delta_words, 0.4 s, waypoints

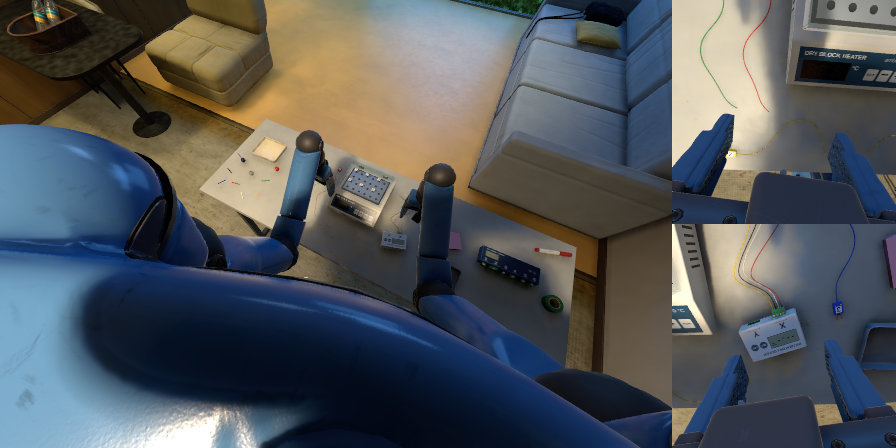R 279 719 363, -1 100 -3, 95 0 -33, 70. L -56 705 483, 8 100 4, 82 -5 -57, 86. Base. Camera 894, 0 91 42, 100 0 0

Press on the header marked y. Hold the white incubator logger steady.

R down 40 away 12 tipnear 2 ccw 3 close 36 L right 101 down 18 near 61 tipaway 5 cw 25 tipright 8 B500500500
